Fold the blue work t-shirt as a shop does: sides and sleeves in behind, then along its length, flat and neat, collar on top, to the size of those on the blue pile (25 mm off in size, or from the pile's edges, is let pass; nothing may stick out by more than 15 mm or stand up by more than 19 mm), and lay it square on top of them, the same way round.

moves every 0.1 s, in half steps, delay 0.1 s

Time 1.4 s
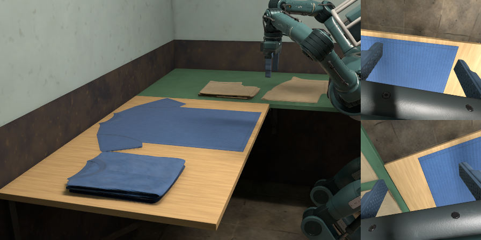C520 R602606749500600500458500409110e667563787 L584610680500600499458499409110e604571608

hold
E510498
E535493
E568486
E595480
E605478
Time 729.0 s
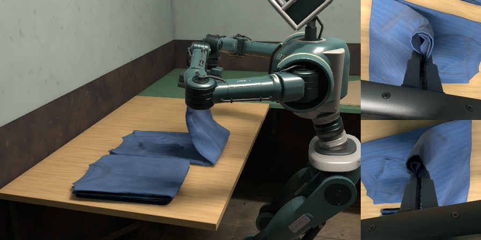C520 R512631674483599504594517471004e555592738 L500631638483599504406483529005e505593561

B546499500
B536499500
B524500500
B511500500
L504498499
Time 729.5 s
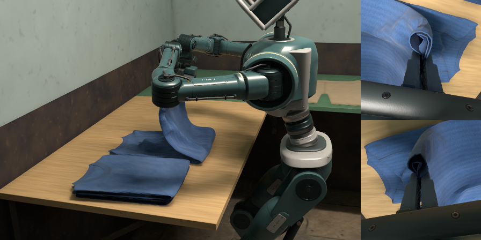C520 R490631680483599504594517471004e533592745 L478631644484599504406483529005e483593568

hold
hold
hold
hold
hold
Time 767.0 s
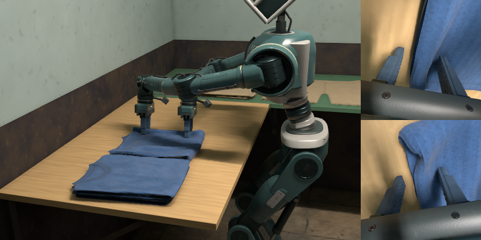C520 R501676687496599485476484404051e537623764 L457676703495599485476485404051e500612648

R500510500503500497496 L502514499504500501496
R499510498 L501514498
R499508496498500501491 L498512494498500501493
R499508496496500501500 L497512490496500499500
R499508498496500501496 L497512490496500499495
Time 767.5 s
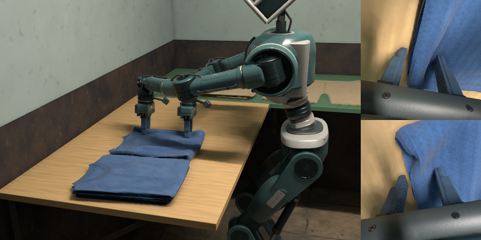C520 R501677687496599485476484404042e537623764 L457677703495599487476486404042e499612647

R499508496496500499500 L497512488494500502500
R498508494496500499494 L497512490494500502495
R498508492496500501500 L497512488494500500500
R498508494496500501492 L497512488494500500490
R498508494494500502500 L496512486492500502490
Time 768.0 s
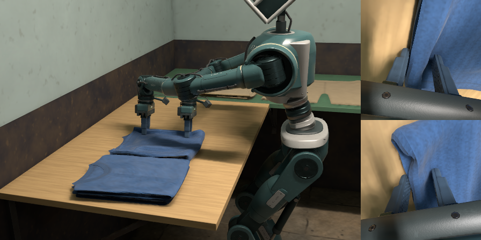C520 R501677685495598480477480405027e537624764 L456677701494598483476482405026e500612647

R499508496494500500496 L497510490492500502497
R499508496492500500500 L497510490490500501500
R498508494492500502493 L497510490490498501493
R498508492492500502500 L497512488490498503500
R498508494494500500494 L497510490490500503494
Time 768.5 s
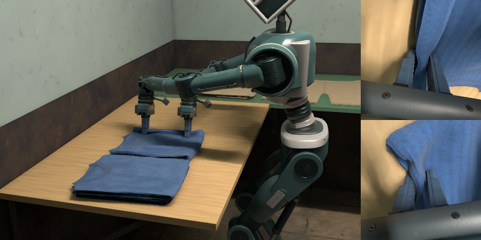C520 R500676684493596474477473407019e539625766 L456676700492597476477475406018e501612650

R500508494496500499500 L497510488
R501508496498500501494 L497510490496500499494
R500508494 L495510489
R498510494501500498494 L498510492500500500494
R498508494501500498494 L497510490500500500494
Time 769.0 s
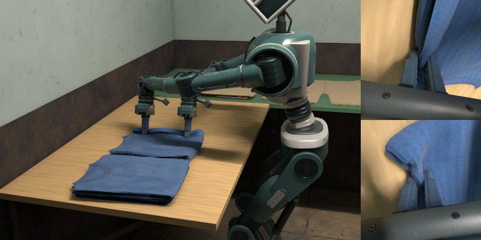C520 R500676683492595471477470408009e540626766 L456676698491596472477470407008e502611652

R501510496 L497510490
hold
L497512495
hold
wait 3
R501504498501500498500 L497508495502498499500
